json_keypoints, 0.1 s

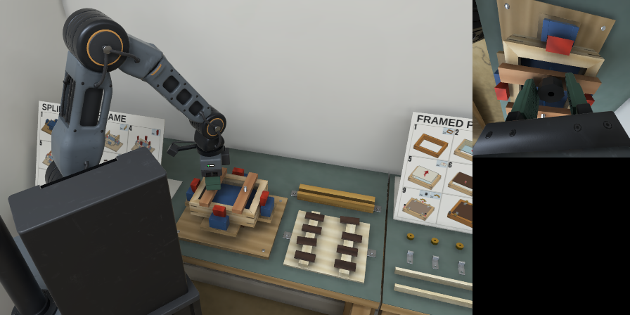R 79 -328 140, 0 0 -100, 88 -48 0, 43. Base. Camera -705 49 882, 68 -40 -61, -53 -85 -4
{"arm": {"points": [78.1, -328.1, 259.8, 51.2, -312.8, 139.7, 106.0, -342.8, 139.9]}, "base": [0.0, 0.0, 0.000]}

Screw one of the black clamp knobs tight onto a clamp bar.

{"arm": {"points": [78.1, -327.9, 259.8, 68.5, -322.6, 139.8, 88.7, -332.7, 139.8]}}
